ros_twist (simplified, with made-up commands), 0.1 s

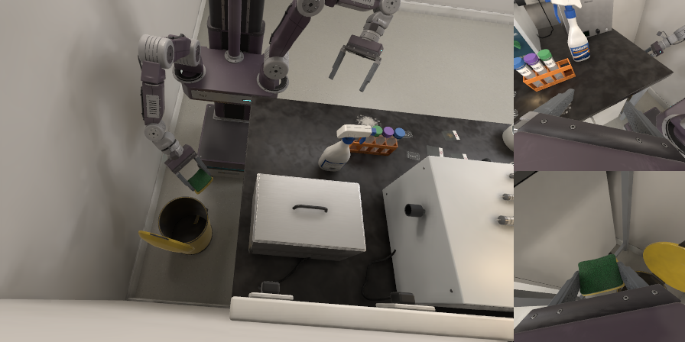R 539 -74 698, 37 57 -73, 77 -62 -10, 77. L 231 435 1003, 67 -30 -68, -57 -79 -22, 110. Camera 968 102 1716, -44 4 -90, -7 99 8

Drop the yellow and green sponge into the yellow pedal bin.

right_twist: {linear: {x: 0.057, y: -0.063, z: -0.219}, angular: {x: -0.05, y: 0.06, z: -0.38}}
right_gripper: {position: 0.075}
left_twist: {linear: {x: 0.000, y: 0.000, z: 0.000}, angular: {x: 0.00, y: 0.00, z: 0.00}}
left_gripper: {position: 0.110}
